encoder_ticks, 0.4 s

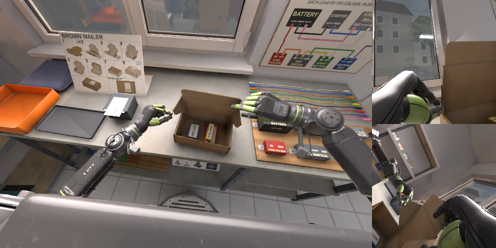R joints 13 57 -17 114 130 -45 -94, 422 -148 210, 47 63 -62, -12 74 66, 36, tips 15 12 124, 15 82 125, 7 44 74, -10 40 66, -22 40 59. L joints -8 34 -16 114 -59 12 118, 443 111 126, 48 -74 -47, -66 5 -75, 0, tips 15 -39 125, 16 -52 126, 6 -43 74, -10 -40 65, -21 -39 59. Torso joints 395. Base. Head 6 56. Camera 92 6 592, 56 6 -83, 10 -100 0
2192,2695,1850,3349,3531,1534,977,36,15,12,124,15,82,125,7,44,74,-10,40,66,-22,40,59,1959,2438,1861,3349,1374,2186,3390,0,15,-39,125,16,-52,126,6,-43,74,-10,-40,65,-21,-39,59,395,0,0,2048,2112,2683

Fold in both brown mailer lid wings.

2476,2712,1650,3334,3388,1495,1347,38,15,11,125,15,83,125,6,44,74,-10,40,66,-22,40,59,1959,2437,1862,3349,1374,2186,3390,0,16,-47,123,18,-44,124,6,-43,72,-10,-40,62,-20,-39,56,395,0,0,2048,2114,2683
